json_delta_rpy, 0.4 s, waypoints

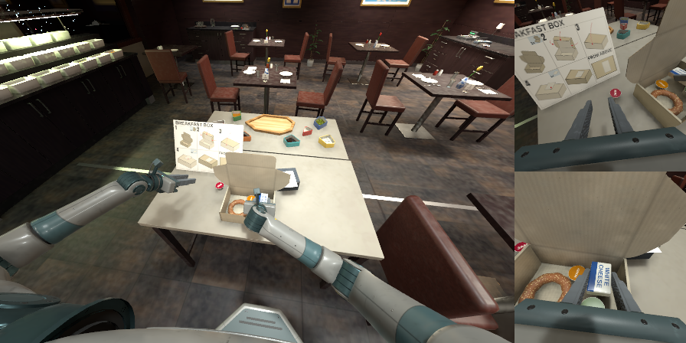R 626 53 865, 77 -1 -64, -1 -100 0, 49. L 633 410 958, 71 -29 -64, -38 -92 0, 38. Base. Camera 135 14 1578, 69 9 -72, 13 -99 0

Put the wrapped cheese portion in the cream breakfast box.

{"right": {"position": {"x": 5.5, "y": -3.7, "z": -42.0}, "rotation": {"roll": -0.1, "pitch": 0.1, "yaw": 0.0}, "grip": 0.50}, "left": {"position": {"x": 0.0, "y": 0.1, "z": 0.0}}}
